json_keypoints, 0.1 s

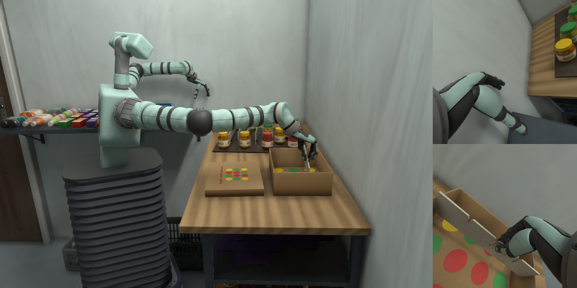R 646 -532 98, 6 1 -100, 83 -56 4, 0, tips 12 31 105, 17 43 106, 3 45 105. L 544 413 194, 0 0 -100, -94 -33 0, 81, tips 13 10 103, 18 -89 104, 3 -90 105. Base. Camera -49 -1532 546, 31 90 -31, 94 -34 -4
{"right": {"points": [639.4, -533.7, 217.5, 637.8, -526.7, 97.3, 654.5, -537.9, 98.1], "thumb": [12.4, 31.4, 104.7], "index": [17.2, 43.3, 105.7], "middle": [3.5, 45.1, 105.1]}, "left": {"points": [543.8, 413.5, 313.6, 496.8, 396.7, 193.4, 591.6, 430.2, 193.7], "thumb": [12.7, 10.3, 103.3], "index": [17.8, -89.0, 104.3], "middle": [3.5, -89.5, 105.2]}, "base": [0.0, 0.0, 0.000]}

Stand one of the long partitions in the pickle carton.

{"right": {"points": [640.1, -535.1, 191.8, 638.0, -528.1, 71.6, 655.3, -538.1, 72.4], "thumb": [12.9, 35.5, 103.6], "index": [17.0, 39.8, 104.5], "middle": [3.5, 44.2, 104.5]}, "left": {"points": [543.7, 413.5, 313.7, 496.7, 396.6, 193.5, 591.6, 430.1, 193.8]}, "base": [-0.1, 0.0, 0.000]}
